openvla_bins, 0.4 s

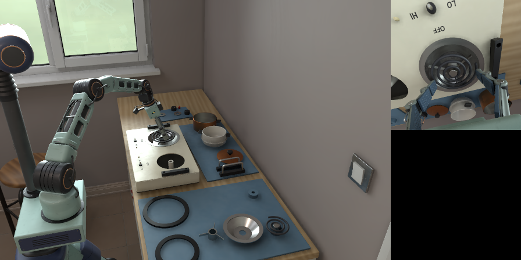R -166 10 1830, 33 77 54, -26 -47 84, 111. Base. Camera 1009, 0 -87 -49

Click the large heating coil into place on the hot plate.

129 137 134 128 128 128 204 128 128 128
